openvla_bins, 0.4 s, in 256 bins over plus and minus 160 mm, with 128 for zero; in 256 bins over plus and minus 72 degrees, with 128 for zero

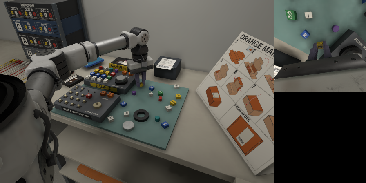R 17 -40 859, 4 82 57, -91 27 -32, 19. Base. Camera 470, -4 -82 -57

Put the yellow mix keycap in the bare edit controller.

85 102 94 126 90 102 0 128 128 128
